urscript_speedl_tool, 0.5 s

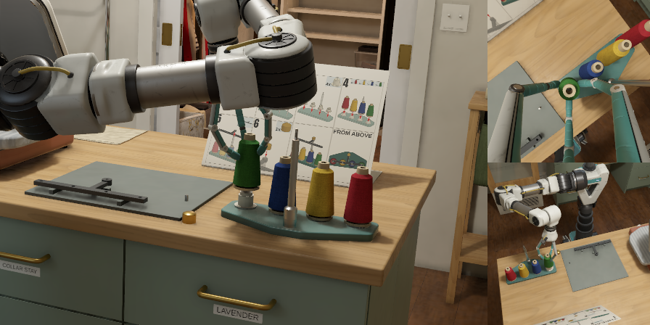R 29 378 1582, 26 95 16, 7 14 -99, 40, tips 0 -26 199, 24 14 199, -22 13 199. Base. Camera 1414, 1 25 97, 100 -6 0

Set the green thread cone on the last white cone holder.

speedl(in_tool([-0.014, 0.008, 0.048, 0.00, 0.00, 0.00]), a=5)
rq_move(218)
set_thumb([0.002, 0.000, 0.001])
set_index([0.000, 0.000, 0.000])
set_middle([0.000, 0.000, 0.000])
set_base([0.000, 0.000, 0.000])
